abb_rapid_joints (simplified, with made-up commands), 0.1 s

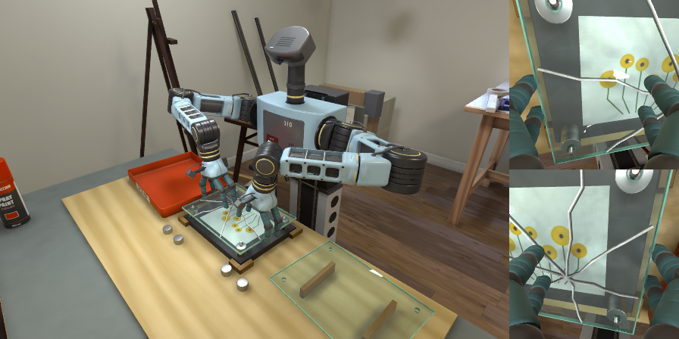R joints 105 26 -97 106 -75 74 -12, 409 7 74, 0 21 -98, 1 -98 -21, 103, tips 18 -57 131, 19 62 130, -19 62 130, -19 -57 131. L joints 106 63 -99 120 -74 81 -34, 408 185 75, 0 -21 -98, 1 -98 21, 103, tips 19 57 131, 19 -62 130, -19 -62 130, -19 58 131. Torso joints 725. Base. Camera 871 707 613, -58 -67 -47, -74 67 -2
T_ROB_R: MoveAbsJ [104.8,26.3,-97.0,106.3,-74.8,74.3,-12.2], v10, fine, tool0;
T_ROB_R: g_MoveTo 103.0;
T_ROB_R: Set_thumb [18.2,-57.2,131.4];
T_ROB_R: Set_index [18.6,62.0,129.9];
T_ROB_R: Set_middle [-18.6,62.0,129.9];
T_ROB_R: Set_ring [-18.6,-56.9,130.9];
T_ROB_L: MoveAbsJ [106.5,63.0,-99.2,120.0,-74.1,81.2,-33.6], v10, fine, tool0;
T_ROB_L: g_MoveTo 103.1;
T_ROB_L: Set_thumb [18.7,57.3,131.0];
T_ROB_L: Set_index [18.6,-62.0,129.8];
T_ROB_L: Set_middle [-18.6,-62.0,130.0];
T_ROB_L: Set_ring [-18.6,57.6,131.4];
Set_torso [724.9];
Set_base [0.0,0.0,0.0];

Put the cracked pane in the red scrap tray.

T_ROB_R: MoveAbsJ [104.9,26.0,-96.8,106.1,-74.7,74.2,-12.0], v20, fine, tool0;
T_ROB_R: g_MoveTo 88.0;
T_ROB_R: Set_thumb [18.1,-57.3,131.4];
T_ROB_R: Set_index [18.6,54.9,131.4];
T_ROB_R: Set_middle [-18.6,55.4,131.5];
T_ROB_R: Set_ring [-18.6,-57.2,130.9];
T_ROB_L: MoveAbsJ [106.6,62.7,-98.9,120.0,-73.8,81.2,-33.4], v20, fine, tool0;
T_ROB_L: g_MoveTo 88.1;
T_ROB_L: Set_thumb [18.7,58.0,131.1];
T_ROB_L: Set_index [18.6,-54.9,131.8];
T_ROB_L: Set_middle [-18.6,-55.0,131.6];
T_ROB_L: Set_ring [-18.6,57.3,131.4];
Set_base [0.1,0.0,0.0];
